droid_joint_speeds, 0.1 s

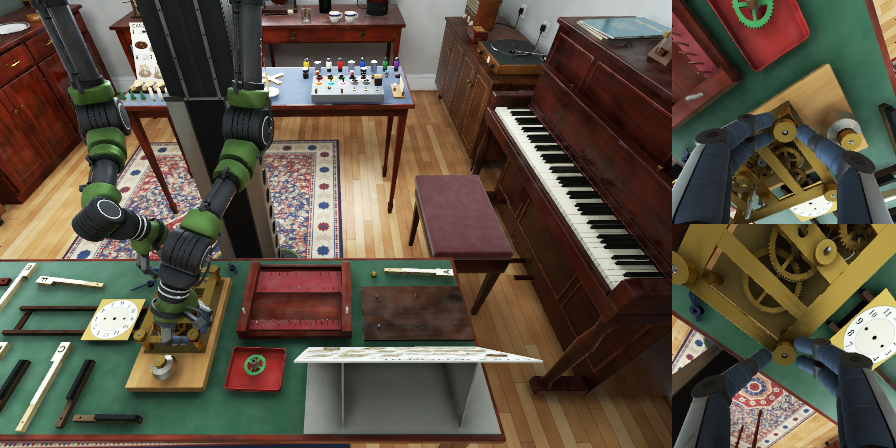R joints -18 0 87 36 -104 66, 390 -54 908, 1 0 -100, 72 -69 1, 25, tips 0 -22 145, 12 19 146, -12 20 146. L joints -14 13 70 20 -49 146, 581 69 907, -1 1 -100, 78 -63 -2, 24, tips 0 22 146, 12 -20 146, -12 -19 146. Torso joints 817. Base. Camera 980 401 1655, -71 0 -71, 1 100 -1

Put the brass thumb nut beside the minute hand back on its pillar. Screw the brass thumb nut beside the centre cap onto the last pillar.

[0.00, 0.01, 0.00, -0.02, -0.04, -0.07, 0.87, 0.000, 0.000, 0.000, 0.000, 0.000, 0.000, 0.000, 0.000, 0.000, -0.01, -0.01, 0.00, -0.07, 0.01, 0.09, 0.84, 0.000, 0.000, 0.000, 0.000, 0.000, 0.000, 0.000, 0.000, 0.000, 0.000, 0.000, 0.000, 0.00]
